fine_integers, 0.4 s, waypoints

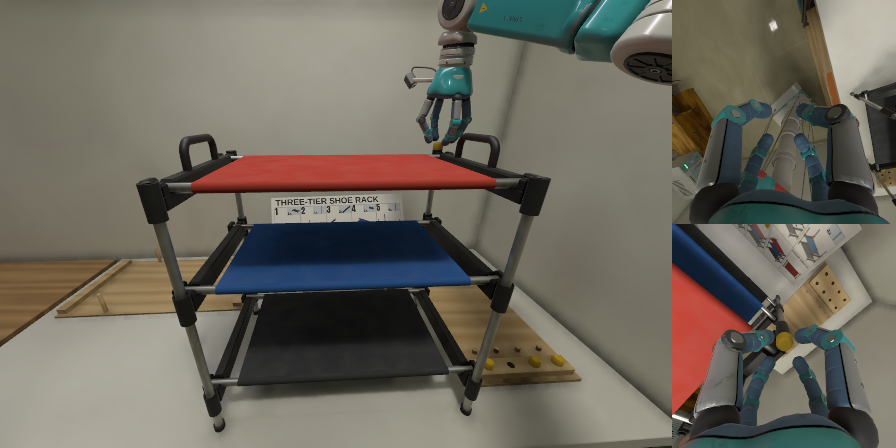R 570 -485 457, 9 -4 -100, -38 -92 1, 34, tips 0 -23 123, 25 0 123, 0 24 123, -24 0 123. L 331 269 504, 0 19 -98, 100 0 0, 40, tips 0 27 123, 27 0 123, 0 -27 123, -26 0 123. Base. Head -26 23. Camera 160 -40 497, 83 -40 -39, -43 -90 0
57006,-48472,45731,30549,-6034,1479,3367,0,-2343,12300,2484,0,12267,0,2363,12296,-2351,0,12301,33134,26915,50359,-21186,-21210,-2049,4028,0,2680,12317,2670,0,12304,0,-2688,12330,-2614,0,12315,0,0,0,-4492,4010

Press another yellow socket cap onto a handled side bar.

56985,-48462,46052,30547,-6028,1477,2774,0,-2244,12310,2273,0,12294,0,2266,12275,-2304,0,12284,33136,26904,50351,-21186,-21210,-2051,4045,0,2697,12322,2641,0,12336,0,-2672,12330,-2645,0,12324,1,-2,6,-4490,4010
